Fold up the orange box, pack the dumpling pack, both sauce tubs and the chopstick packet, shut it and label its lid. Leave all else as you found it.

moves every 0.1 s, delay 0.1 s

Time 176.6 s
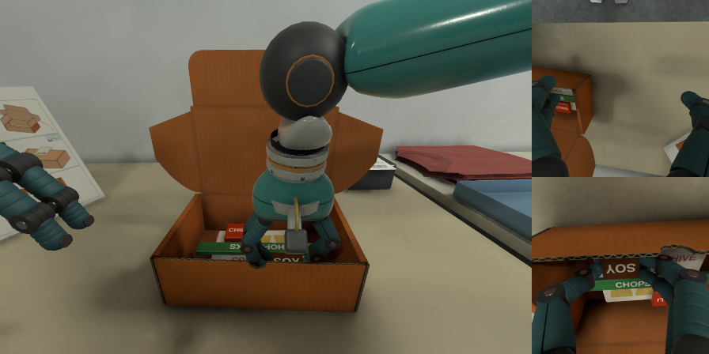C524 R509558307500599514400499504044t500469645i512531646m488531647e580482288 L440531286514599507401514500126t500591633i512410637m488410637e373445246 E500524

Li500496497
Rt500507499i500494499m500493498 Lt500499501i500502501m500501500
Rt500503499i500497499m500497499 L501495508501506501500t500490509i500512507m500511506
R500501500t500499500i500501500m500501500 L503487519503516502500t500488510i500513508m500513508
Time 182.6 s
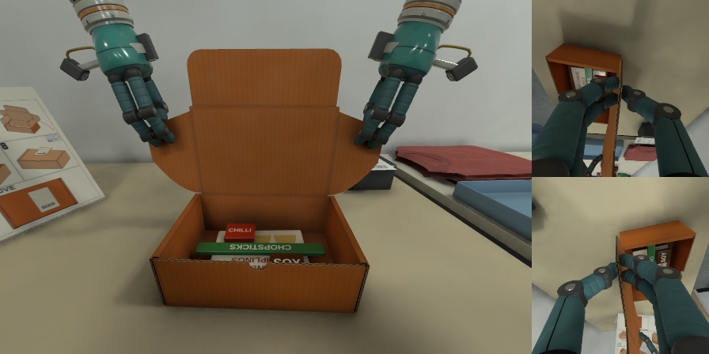C524 R542521332475597506476500403000t500492645i512505646m488507646e607465275 L458521337525597504484500599000t500506645i512493646m488492646e398452276 E500524

R492499488500531500500 L507499487499469500500e496487493
R490499489500531500500 L509499488500470500500e499487495
R489499489500530501500 L510500489500470500500e502489498
R488499491501530501500 L511499490500470500500e506487500
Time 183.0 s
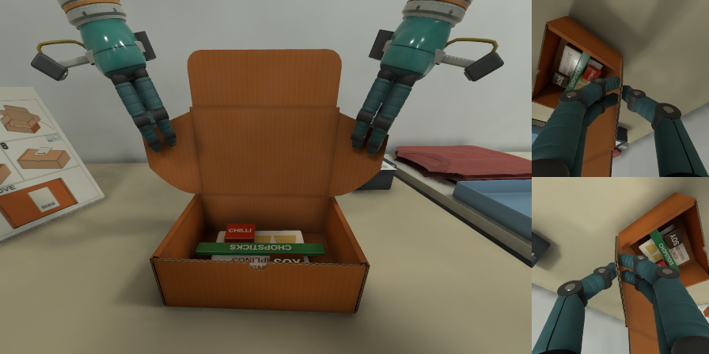C524 R540521328481597516436500423000t500492645i512505646m488507646e610463274 L460521332521597515443500582000t500506645i512493647m488492646e395446273 E500524

R487499492501530500500e489492507 L512499491500470500500e511487503
R485499493500530500500 L514500492500469500500e514488505
R485499495500530500500 L514500493500470500500e517490507
R485499497500531500500 L515500495499470500500e520491509
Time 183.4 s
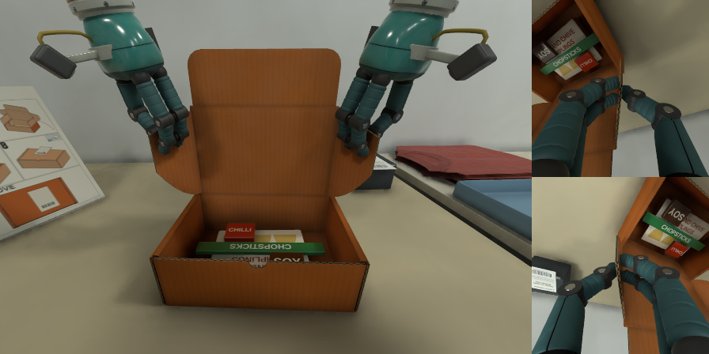C524 R535521324489597523409500459000t500492645i512505646m488507646e606460276 L464521328512597523413500548000t500506645i512493647m488492646e399441274 E500524

R484499498500531500500 L515500497499470500500
R484499499500530500500 L515500498500470501500
R484499501500530500500 L515500500500470501500
R485499503500530500500 L515500502500470500500
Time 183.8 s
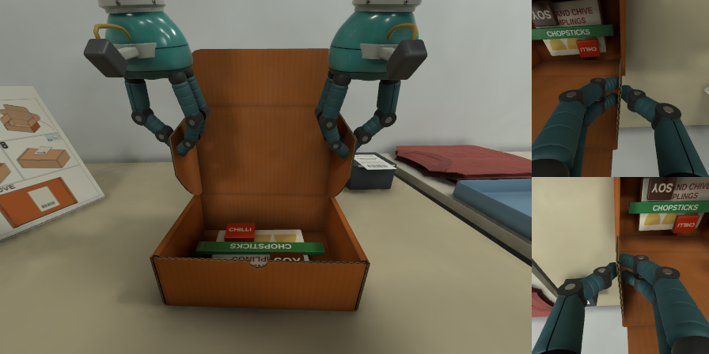C524 R529521323501597525400500504000t500492645i512505646m488506646e597459281 L470520326501597525400500505000t500506645i512493647m488492646e408438278 E500524

R485499503500529500500 L514501503500470500500e529496510
R487499504501525500500 L512501503500474501500
R490499504501520500500 L510500503500480501500
R494499503500512500500 L507501502500488500500
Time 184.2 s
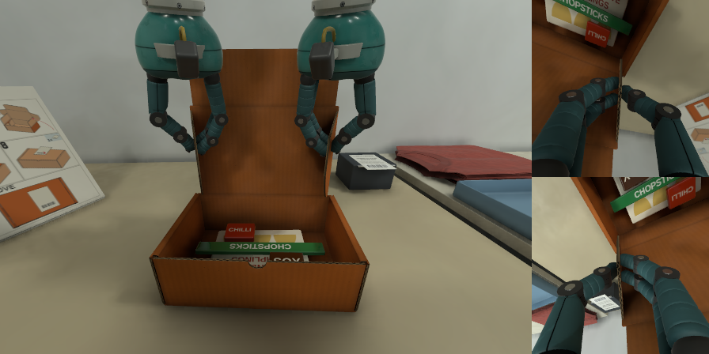C524 R524521324511597523410500544000t500492645i512505647m488506646e587459286 L475520327490597524407500464000t500506645i512493647m488492646e419436281 E500524

R497499501
hold
hold
R500499499500496500500t500513493i500490495m500491496 L499500500499504500500t500486493i500511495m500510495
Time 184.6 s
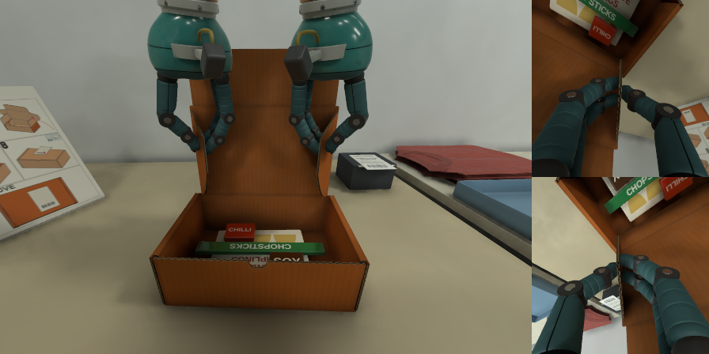C524 R523521325514597522416500554000t500492645i512505647m488506646e584460287 L476520327488597523412500453000t500506645i512493647m488492646e422436282 E500524

R502499499500491500500t500501500i500499500m500499500 L497500499499509500500t500499500i500501500m500501500
R504499498500487500500t500499500i500501500m500501500e509496496 L496500498500513500500t500501500i500499500m500499500
R506499497500484499500t500498500i500503500m500503500 L494500498500516500500t500502500i500497500m500497500
R509496497500480500500t500497499i500504499m500504499 L492498497500520500500t500503499i500496499m500496499
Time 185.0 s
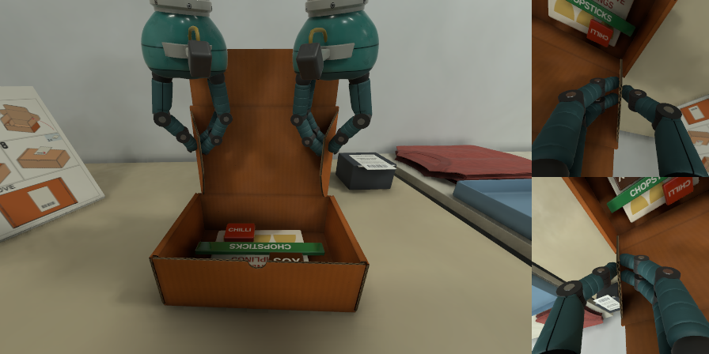C524 R524521324511597523410500544000t500490646i512507647m488507646e587459286 L475520327491597524407500464000t500508646i512491647m488491646e419436282 E500524

R511492496500475500500t500494499i500509500m500507500 L489493496500525500500t500507499i500493500m500493500
R513484494500471500500t500489499i500512500m500511500 L487483495501529500500t500517499i500486500m500485501e472493484
R515477493500470500500t500489499m500509501 L484477494500528499500t500526498i500479500m500478501e471492481
R518471494502469500500t500491499 L479477496495516496500t500535497i500475500m500475501
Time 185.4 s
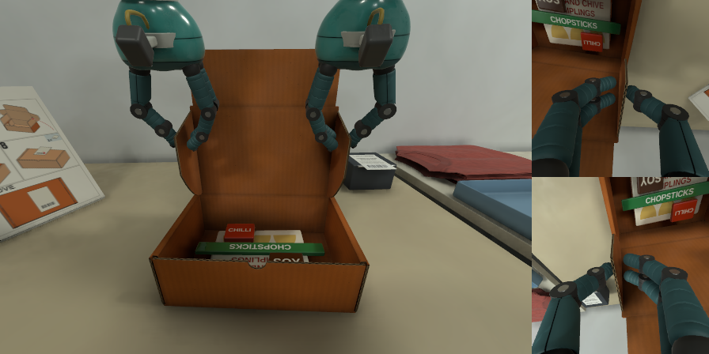C524 R528517322502597526400500510013t500483645i512514647m488513646e596457281 L471517325500597526400500499015t500516646i512485647m488484646e409436277 E500524

R521469497504468501500t500498500 L474483500489501492500t500526499i500475500m500475500
R526470502506466503500t500502501m500502500 L467492506482483486500t500513501m500484500
R528470506509463505500t500504501 L463500510477470482500m500491499
R521473509510461507500m500501500 L469508512476468481500t500499501
